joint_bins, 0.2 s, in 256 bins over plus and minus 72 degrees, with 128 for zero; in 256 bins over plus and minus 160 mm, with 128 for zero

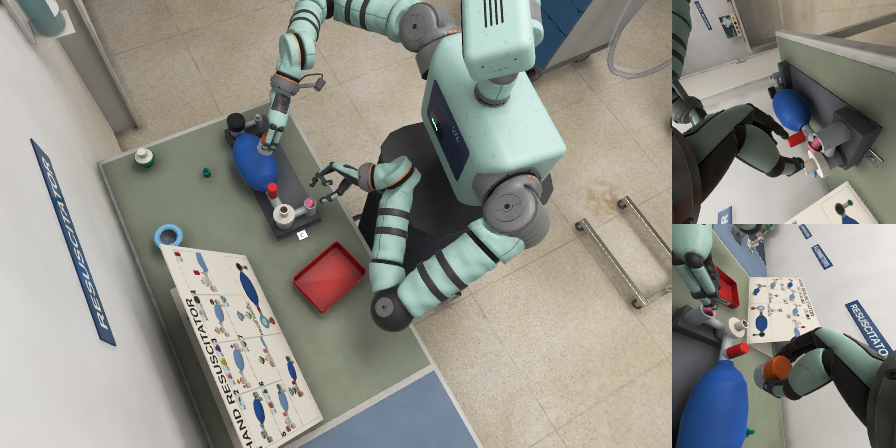R joints 45 62 -26 130 84 -68 14, 464 -133 192, 39 11 -91, 37 89 26, 29, tips 14 18 105, 20 59 106, 6 59 105. L joints 61 29 -78 138 31 -115 47, 377 -12 118, 82 20 -53, -24 97 0, 21, tips 12 -16 104, 13 -62 105, 5 -36 63. Torso joints 235. Base. Camera 576 465 1156, -19 -34 -92, -95 30 8

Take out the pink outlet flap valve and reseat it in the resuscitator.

128 128 128 128 128 128 128 43 128 128 128 128 128 128 128 128 128 128 129 127 126 126 130 128 65 128 128 128 128 128 128 128 128 128 128 128 128 128
